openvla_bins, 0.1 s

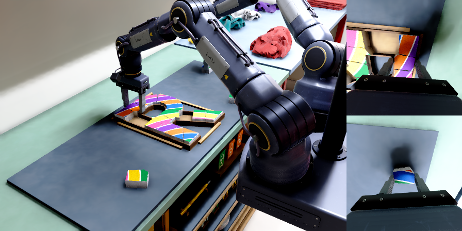R 155 -222 1567, 1 85 52, 42 -48 77, 55. L -137 -33 1257, 1 86 52, -83 -28 48, 62. Base. Camera 675, -1 -85 -52

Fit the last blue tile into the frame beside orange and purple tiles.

128 121 122 128 128 128 119 128 123 123 128 129 129 157 128 128 128
